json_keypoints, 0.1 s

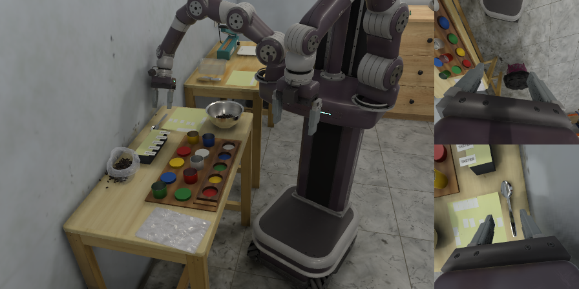R 269 -602 73, 42 19 -89, 40 -91 0, 56. L 404 90 280, 0 0 -100, 0 100 0, 94. Base. Camera 1145 453 755, -63 -54 -55, -63 77 -4
{"right": {"points": [218.0, -624.8, 179.9, 253.1, -567.7, 73.3, 283.9, -637.2, 73.4]}, "left": {"points": [403.8, 89.6, 400.1, 403.6, 146.7, 280.1, 403.6, 32.7, 280.0]}, "base": [0.0, 0.0, 0.000]}

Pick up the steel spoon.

{"right": {"points": [232.7, -623.1, 154.1, 273.9, -580.3, 47.6, 292.0, -620.4, 47.5]}, "left": {"points": [403.9, 89.7, 400.0, 403.8, 146.8, 280.0, 403.7, 32.8, 279.9]}}
